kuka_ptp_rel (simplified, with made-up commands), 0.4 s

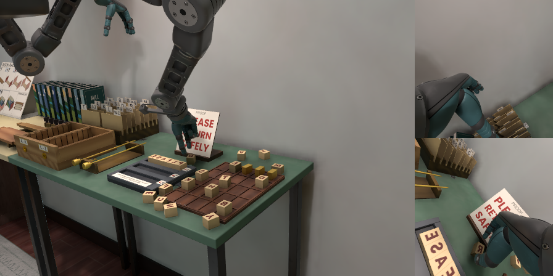R joints 37 62 -95 109 -7 -37 73, 378 -247 854, 5 -10 -99, 90 44 0, 24, tips 15 20 124, 15 74 125, 6 44 74, -10 40 65. L joints 25 13 -28 132 6 -114 33, 457 116 1211, 0 0 -100, -100 0 0, 96, tips 15 12 123, 21 -106 124, 4 -106 125, -13 -107 122. Torso joints 548. Camera -414 -1000 1235, 73 61 -31, 63 -78 -6

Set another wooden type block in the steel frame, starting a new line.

R: PTP_REL {A1 0.74, A2 0.17, A3 -0.33, A4 -1.56, A5 0.28, A6 2.81, A7 -2.08}
R: GRIP(24.2)
